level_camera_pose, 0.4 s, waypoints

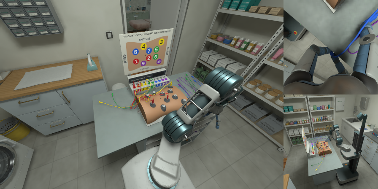R 505 688 458, -4 99 10, 93 0 37, 7, tips 0 -13 157, 111 0 148, 0 13 157, -111 0 148. Base. Camera 1570, 0 71 70, 100 0 0
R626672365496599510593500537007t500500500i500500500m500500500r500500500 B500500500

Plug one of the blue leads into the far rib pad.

R625672366496599510593500538000t500502498m500496498r499500500
